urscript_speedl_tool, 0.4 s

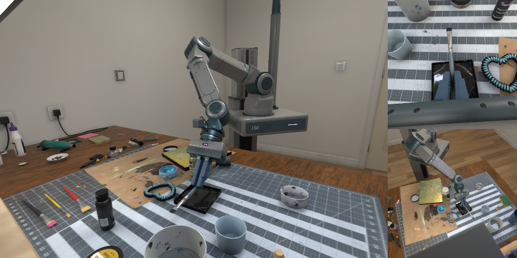R -3 283 489, -34 76 -56, -86 -1 51, 8. Camera 344, -1 25 97, 100 5 0

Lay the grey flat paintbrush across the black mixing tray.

speedl(in_tool([-0.003, -0.002, 0.005, 0.00, 0.00, 0.00]), a=5)
rq_move(243)
